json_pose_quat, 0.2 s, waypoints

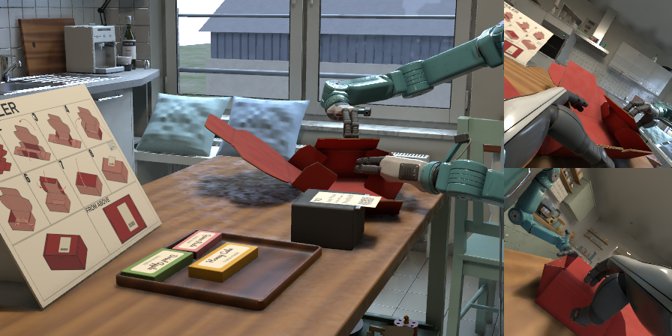R 519 -105 929, 0 57 -82, 7 82 57, 55, tips 15 13 124, 22 81 125, 4 85 126. L 478 94 918, 3 -97 -22, -99 0 -13, 96, tips 15 12 123, 21 -106 124, 4 -106 125. Base. Camera 873 1628 1253, -6 -98 -21, -100 7 0
{"right": {"position": [0.519, -0.105, 0.929], "rotation": [0.008, -0.033, -0.954, -0.297], "gripper": 0.055, "thumb": [0.015, 0.013, 0.124], "index": [0.022, 0.081, 0.125], "middle": [0.004, 0.085, 0.126]}, "left": {"position": [0.478, 0.094, 0.918], "rotation": [0.403, 0.523, -0.581, 0.475], "gripper": 0.096, "thumb": [0.015, 0.012, 0.123], "index": [0.021, -0.106, 0.124], "middle": [0.004, -0.106, 0.125]}, "base": [0.000, 0.000, 0.000]}

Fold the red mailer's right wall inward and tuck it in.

{"right": {"position": [0.519, -0.106, 0.925], "rotation": [0.010, -0.034, -0.956, -0.292], "gripper": 0.053, "index": [0.021, 0.081, 0.125], "middle": [0.004, 0.080, 0.125]}, "left": {"position": [0.479, 0.094, 0.917], "rotation": [0.404, 0.523, -0.581, 0.475], "index": [0.021, -0.106, 0.125]}}
